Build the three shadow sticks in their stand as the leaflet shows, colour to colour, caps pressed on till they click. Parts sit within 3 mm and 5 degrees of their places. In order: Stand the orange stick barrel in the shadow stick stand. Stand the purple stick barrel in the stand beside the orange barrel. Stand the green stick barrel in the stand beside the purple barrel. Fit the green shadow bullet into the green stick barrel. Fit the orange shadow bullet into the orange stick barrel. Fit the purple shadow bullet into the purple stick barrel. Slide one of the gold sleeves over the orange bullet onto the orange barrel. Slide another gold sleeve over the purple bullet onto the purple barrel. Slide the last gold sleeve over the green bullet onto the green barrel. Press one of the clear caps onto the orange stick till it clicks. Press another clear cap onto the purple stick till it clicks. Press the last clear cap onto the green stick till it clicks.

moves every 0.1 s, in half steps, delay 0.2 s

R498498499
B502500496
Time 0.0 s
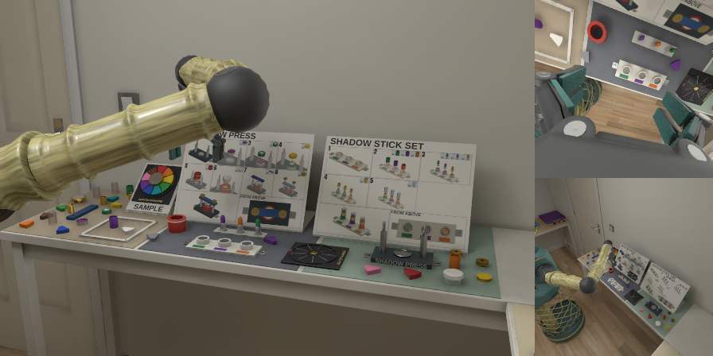C515 R449583606500600500595500469112e482528490

B508500485
R499500502 B515500470
R502502501 B522499455
B528499443
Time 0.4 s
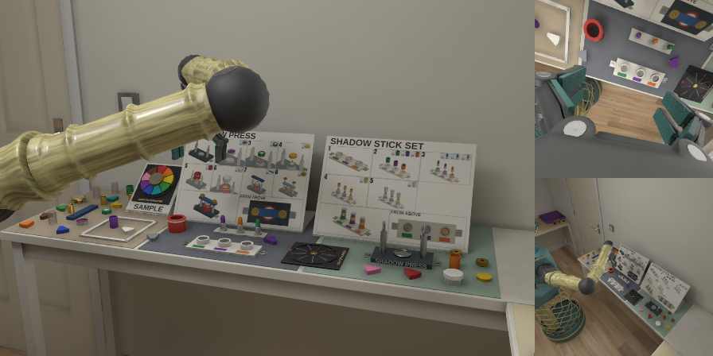C515 R454583602501600500594499465112e482528486

R502500496 B533498436
B536498429
B537497427
B536498429
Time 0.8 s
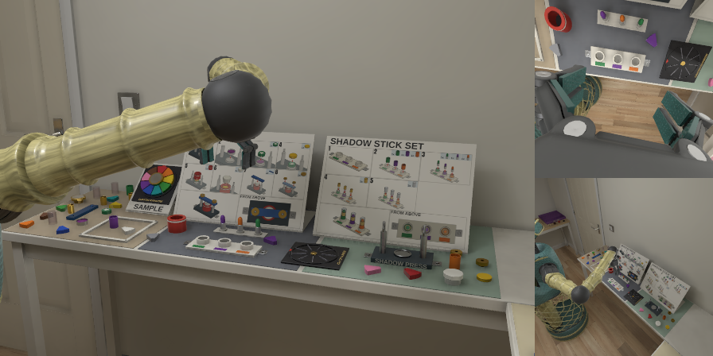C515 R477583583500600500586500448112e482528463

B534498434
B529498443
B524499453
B517499468
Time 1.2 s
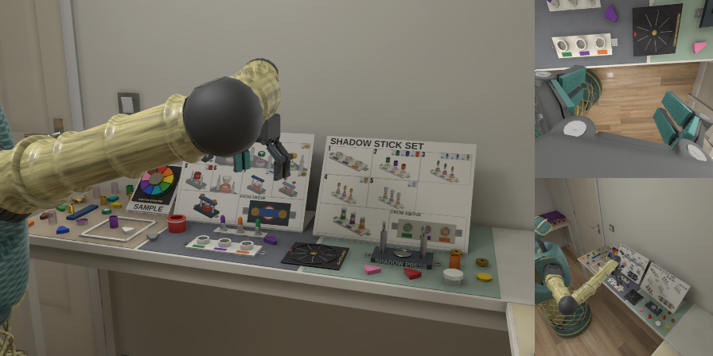C515 R496583560500600500574500432112e477528441

R498498504 B509499481
hold
R496496505
hold
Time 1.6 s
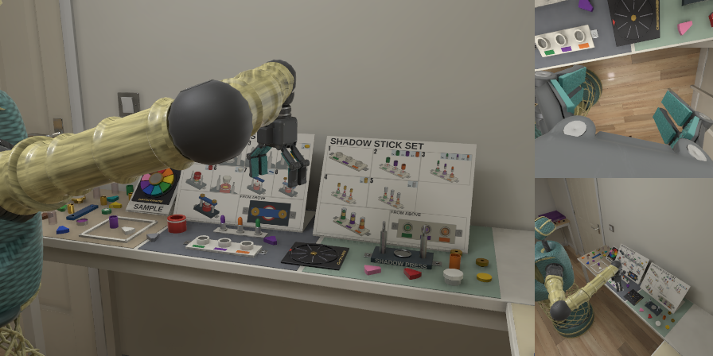C515 R501583551500600500569500428112e475528434

R499500502
hold
hold
hold
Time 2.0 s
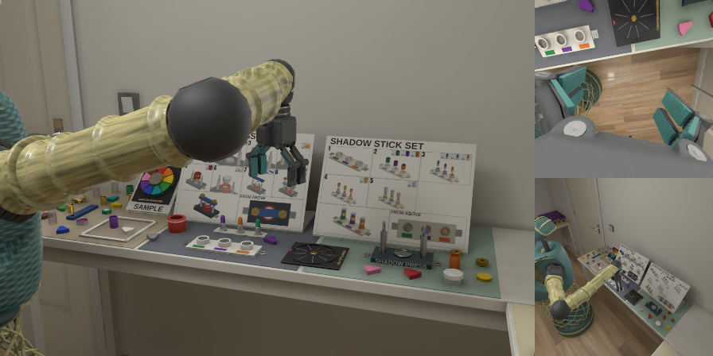C515 R501583552500600500569500428112e475528435

hold
hold
R511502501500502500460 B500500500
R528504502500504500460
R554508504501508498460
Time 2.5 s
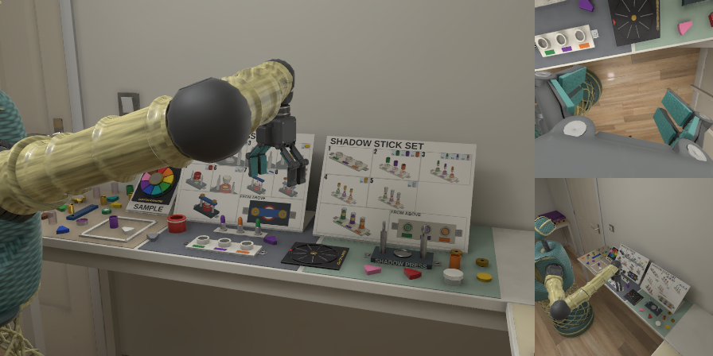C515 R502583552500600500569500427111e475528435

R575512505501512498460
R590514506501516498473
R599514506502518496500e516494532
R604514506500520496500e516494535
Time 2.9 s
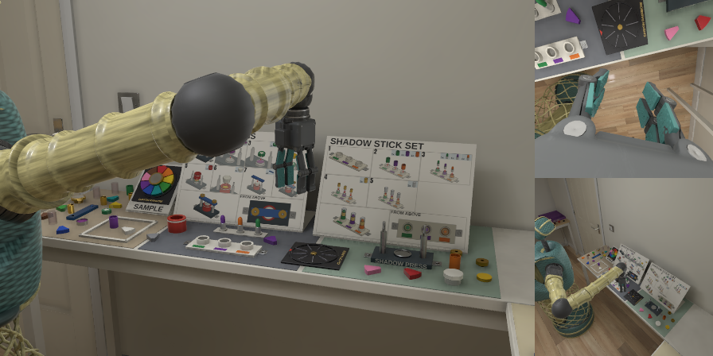C515 R517585553500600500562500422047e477526439

R604516506501524494500
R603516508501526494500
R601514507503526495500
R603514508503526495500e520494550
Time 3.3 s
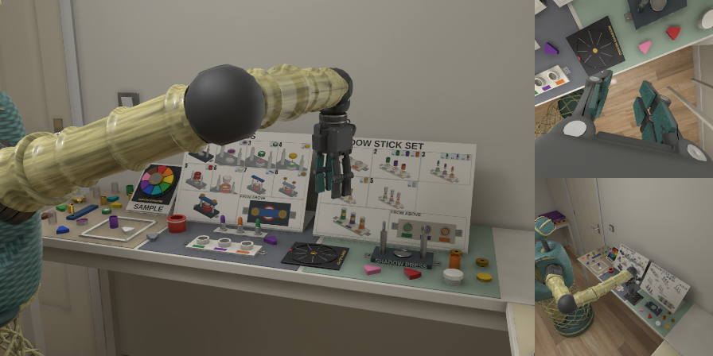C515 R539589554503600500548499412047e480523448

R604516506501528494500e521498553
R602518505501528494500e521500557
R603516508503528495500e521502561
R603514508503528495500e522504569
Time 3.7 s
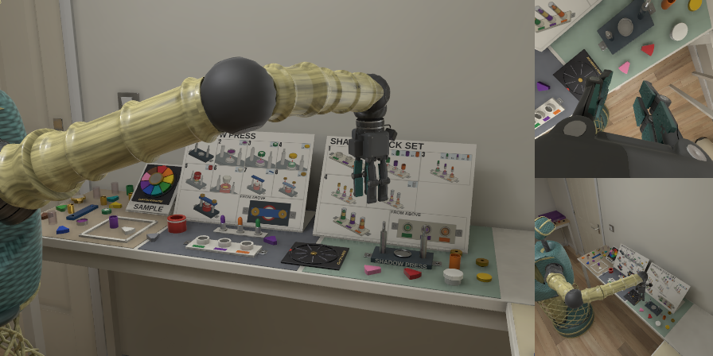C515 R562592554506600500530499405047e485522460

R603514508501526494500e522508573
R603516508501526494500e522516578
R603518508501524494500e524524583
R601522507501522494500
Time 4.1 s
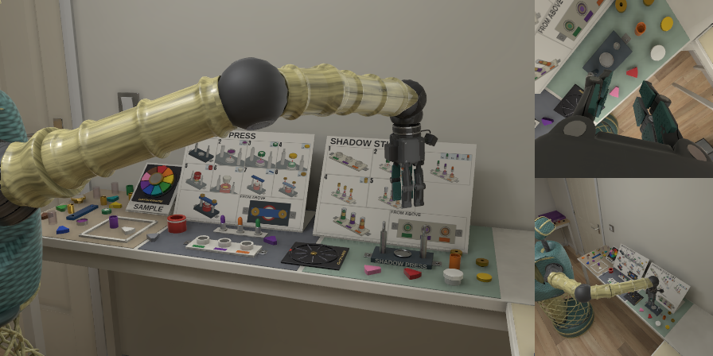C515 R584595556508600500510499401047e490524477

R599524511501520494500
R590530512500518496500
R575536514500514496500
R547548514502508496500
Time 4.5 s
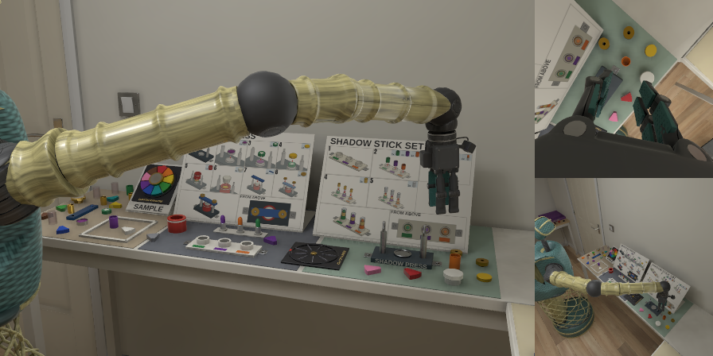C515 R605600557510599499496500400047e495534499

R518558509
R503568504499502497500
R499574502e504534495
R499562502e505532494
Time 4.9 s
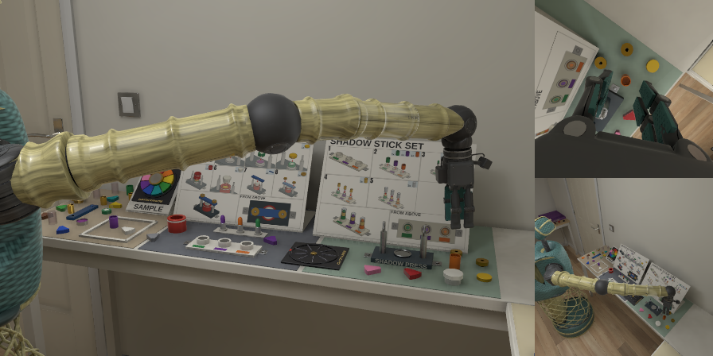C515 R612613559512599499492500400047e497543508

R498540499
R497514501
hold
hold
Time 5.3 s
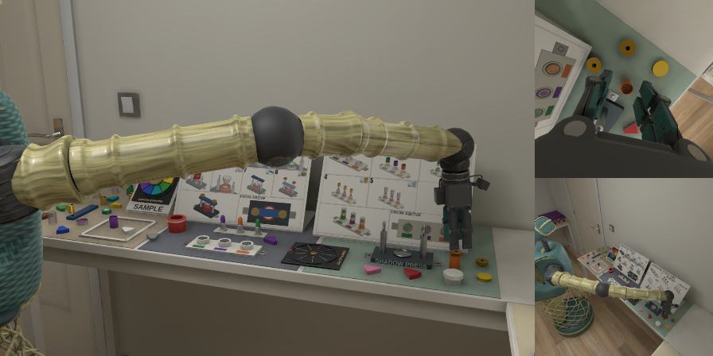C515 R612623559512599499491500400047e498548508

hold
hold
R498496499
hold
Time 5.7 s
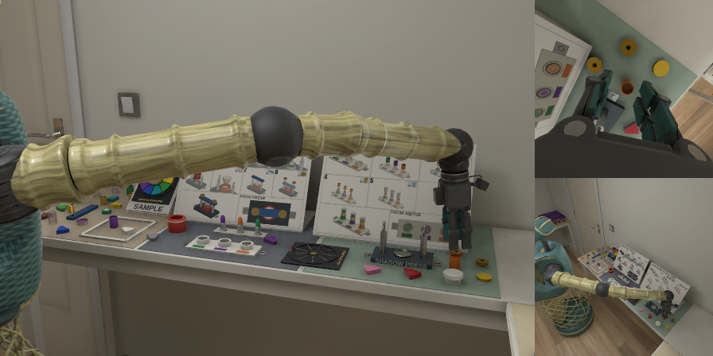C515 R612623559512599499491500400047e498548508

R497496501
hold
hold
R494510495
R489520490
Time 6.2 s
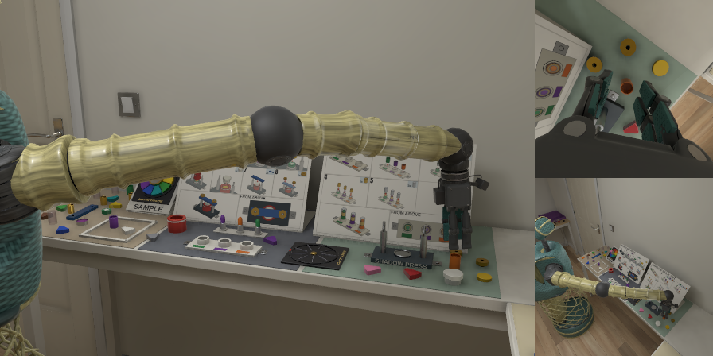C515 R612622559512599499491500400047e498548507

R492530489
R496532494
R499532497
R500524500
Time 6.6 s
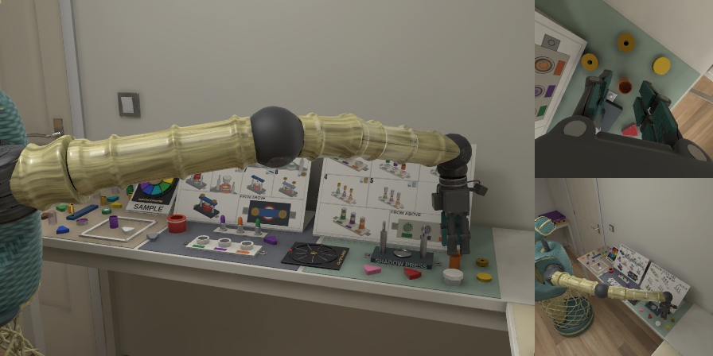C515 R610627558512599499492500400047e498549505

R500514500
R500506500
hold
hold
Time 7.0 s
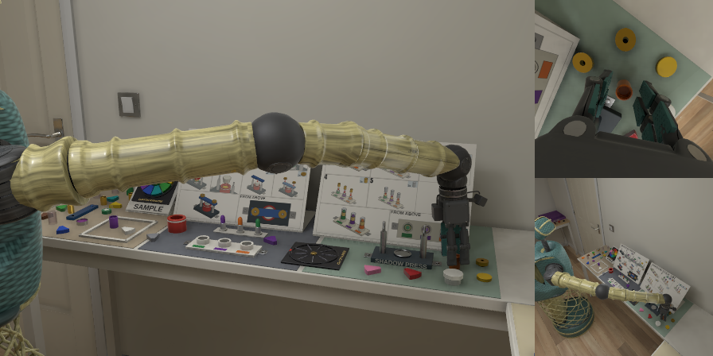C515 R611632557512599499491500400047e499551505

R497498501500500500473
hold
hold
hold
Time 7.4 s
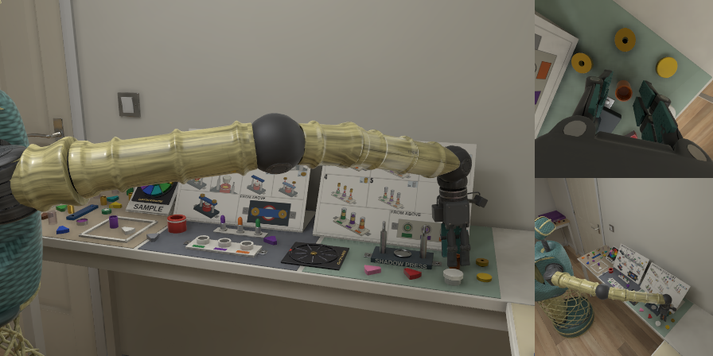C515 R611632557512599499491500400031e499551505

hold
R499498502501500498494
hold
R498498499500500500500
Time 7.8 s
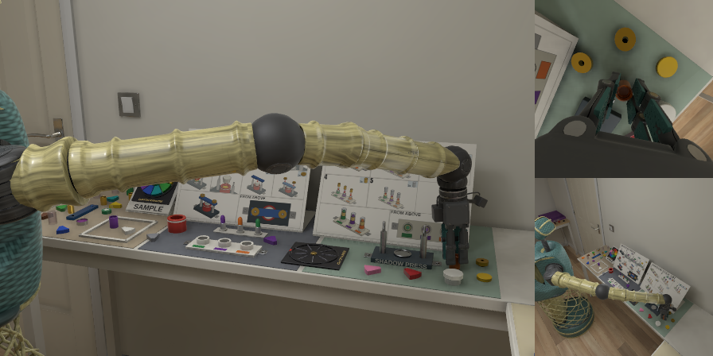C515 R611632558512599499491500400023e499551505

hold
R499496502
R498486499
R496472494500498500500
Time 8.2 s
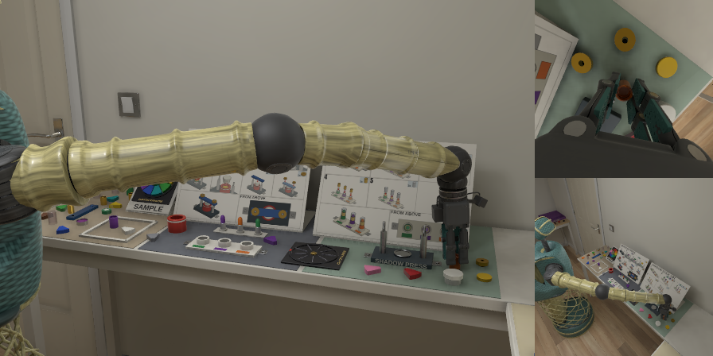C515 R611632557512599499491500400023e499551505

R488454474500494500500
R476440457500488500500e492456425
R452436452500484500500
R425442461500480500500
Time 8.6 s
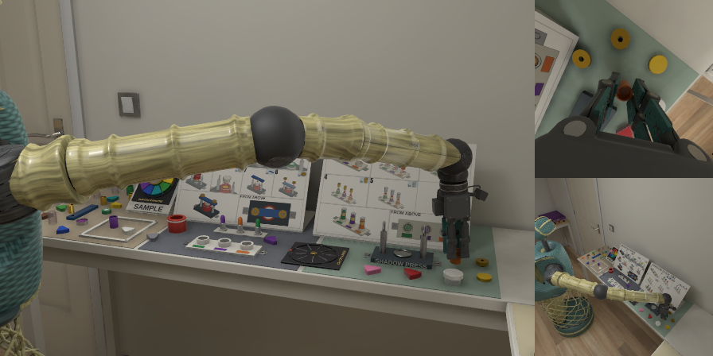C515 R609624552512599499496500400023e498544496

R405456480500478500500
R394468498499476502500e471466399
R390482511499472502500
R391490518501472503500
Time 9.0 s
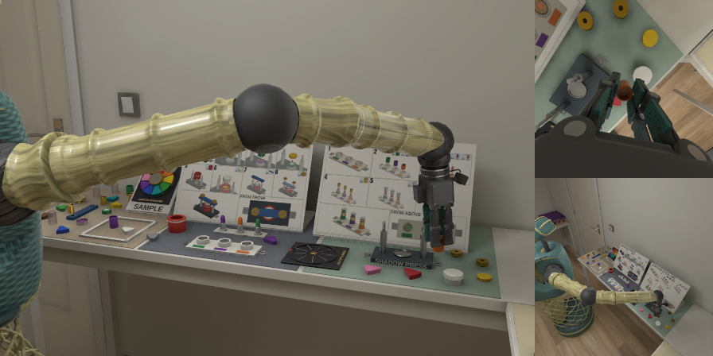C515 R590615547513599502512500401023e492533472

R392496521501470503500
R393500524499468502500e482498449
R395500529499468502500e485502457
R395498533499468502500e488504465
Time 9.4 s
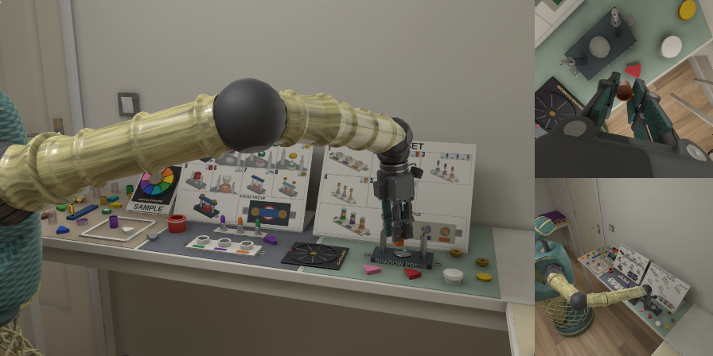C515 R567615551513599505534500406023e487531457

R394498535499466502500e491504473
R396500536499466502500e492500480
R397500539501466503500e495498488
R399500542499466502500e497496496
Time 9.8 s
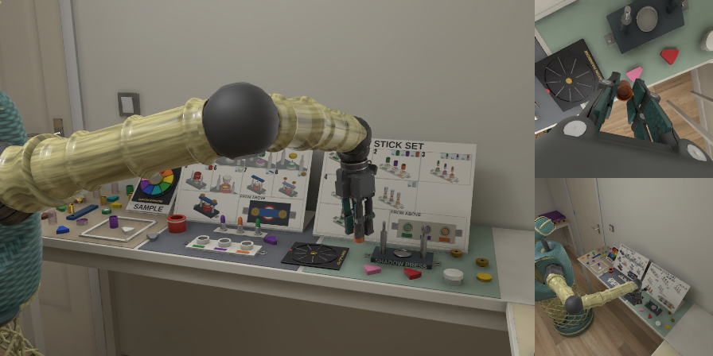C515 R545615558511599507556500417023e484531451

R399500547499468502500e500492504
R399502549499468502500e502488514
R399500551501468503500e504486520
R403500553502470501500e505484527
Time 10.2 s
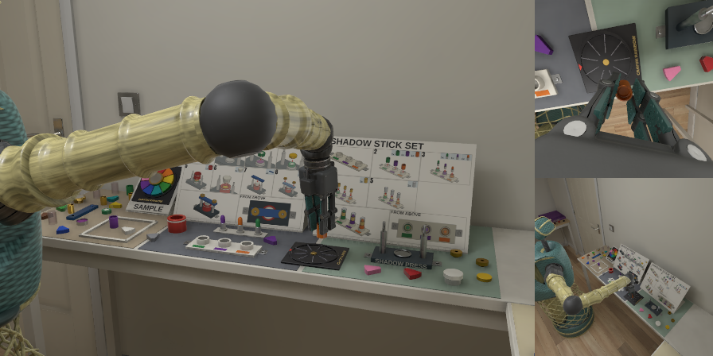C515 R524615568509599509574500433023e484529451

R403502553502472501500e507482537
R403506553499472502500e509480542
R406512552499474502500e510480547
R406518552502478501500e510482552
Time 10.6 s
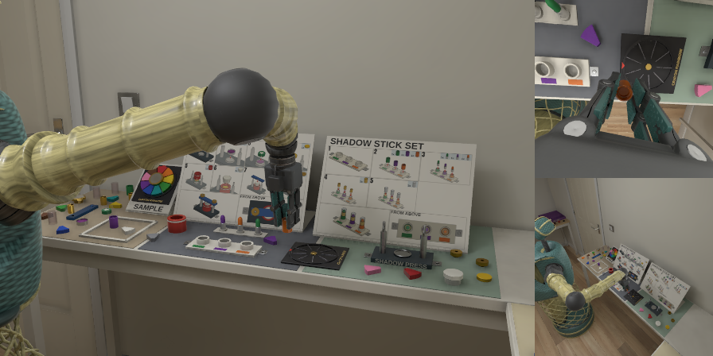C515 R503615579507599511587500450023e485525458

R413530547502482501500e511486554
R425536539499484502500e513496555
R451536527499488502500e511500541
R475530515
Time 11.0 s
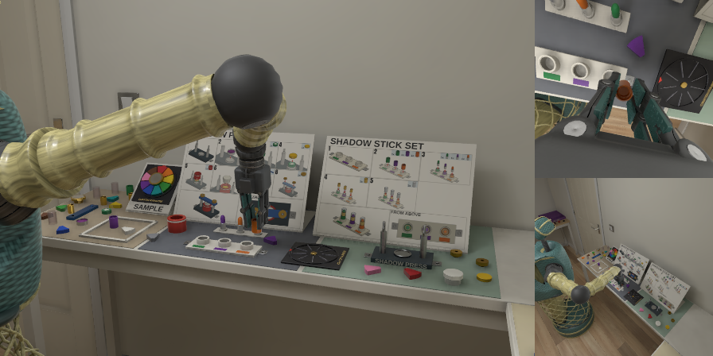C515 R485621589505599511593500463023e488522470

R491516505502498501500
hold
hold
hold
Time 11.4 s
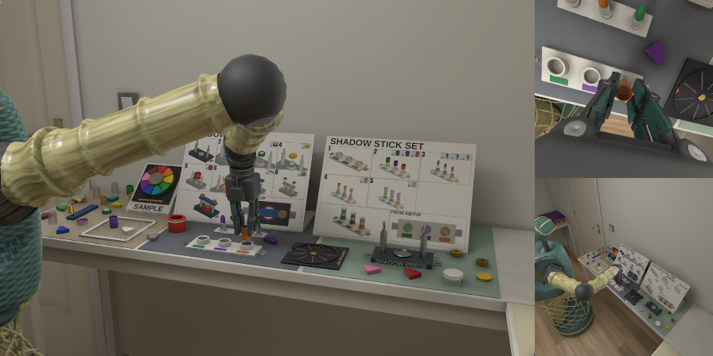C515 R481625590504599512594500466023e489522473

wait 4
R500502500497500501500
R501504498495500502500
R499508497495500502500
R498508499
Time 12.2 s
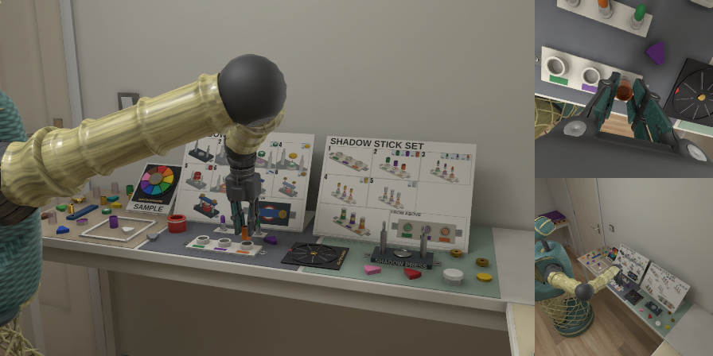C515 R482626590503599510594500466023e489522474

R497508501
R499510502
R500510500
R498510499
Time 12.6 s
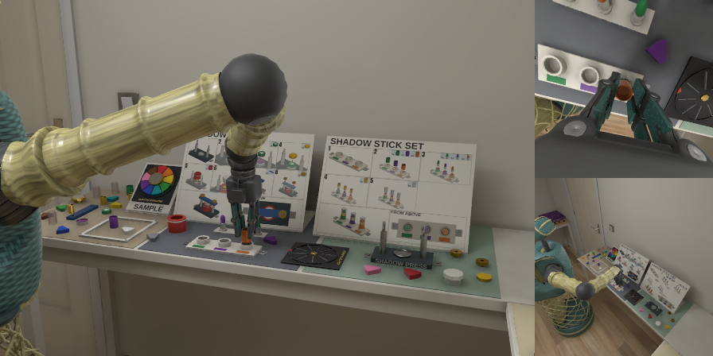C515 R482628590503600509594500466023e489522476

R498510499
R500508500
R500508500
R497510501
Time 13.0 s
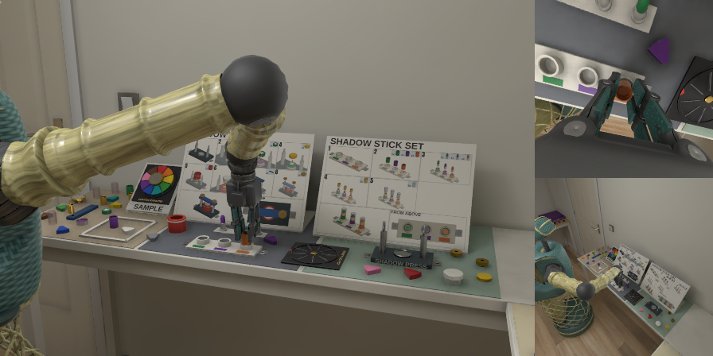C515 R482630590503600509594500466023e489523476

R497510501
R499508502
R500506500
hold
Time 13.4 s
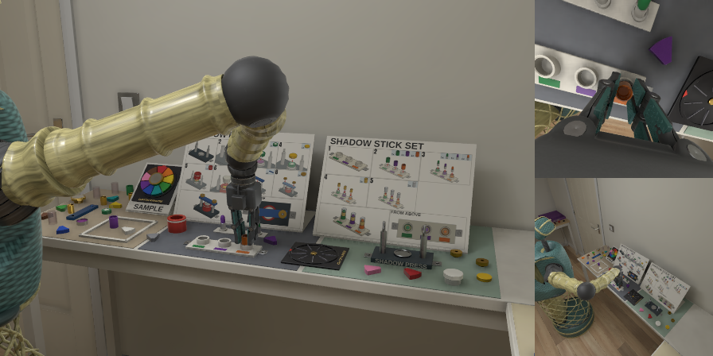C515 R482632590503600509594500466023e490523477

hold
R499500502
hold
hold
hold
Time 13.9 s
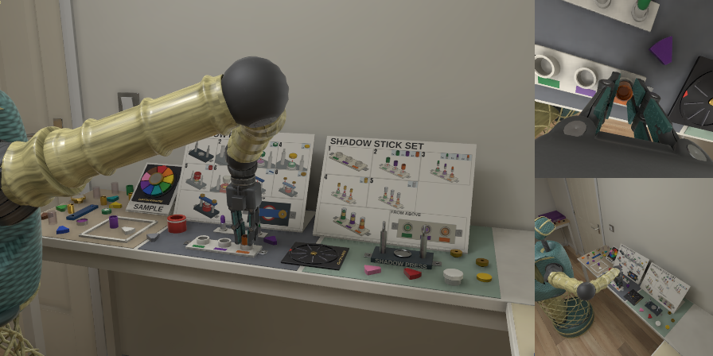C515 R482632590503600509594500466023e490523477

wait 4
R499500502500500500523
hold
hold
R498498499
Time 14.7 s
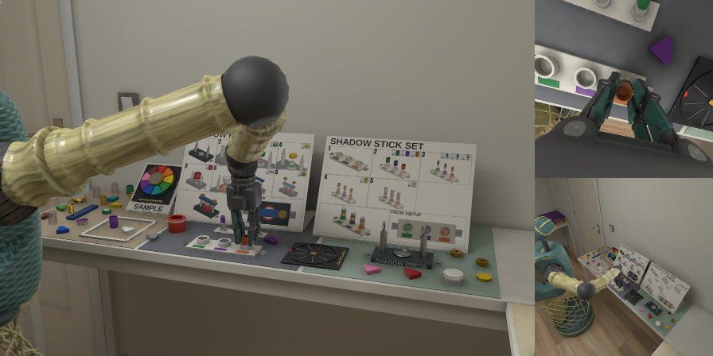C515 R482632590503600509594500466042e490523477

hold
hold
hold
R500488500
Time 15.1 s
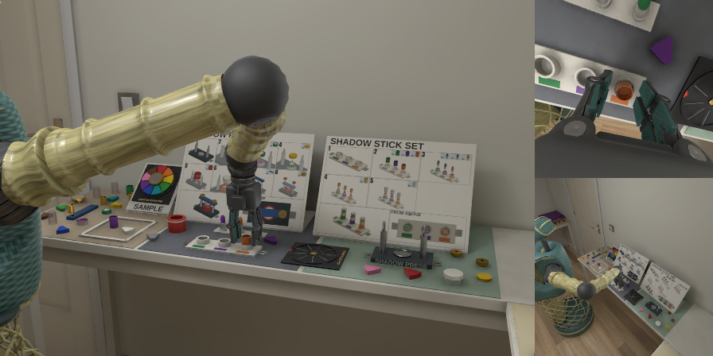C515 R482632590503600509594500466046e490523477

R496476503
R473460514
R448454526497500501500e494470526
R424462537e494466548
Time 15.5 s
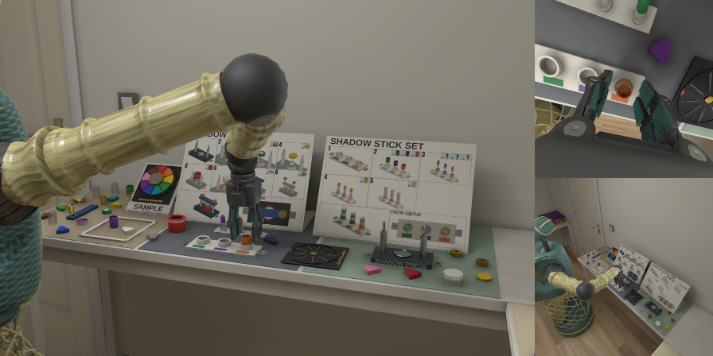C515 R480627591503600509594500466046e489520477

R409476545497500501500e494464568
R403488548e492464581
R403494548497500501500e491468587
R401496548496498503500e488470592
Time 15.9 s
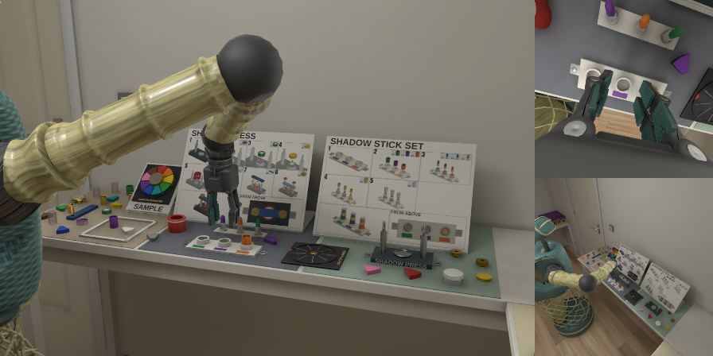C515 R462621600503600507594500466046e487513491

R400498549e485472595
R399500549498500504500e481474598
R401500548e478478596
R401498548497500501500e474480599
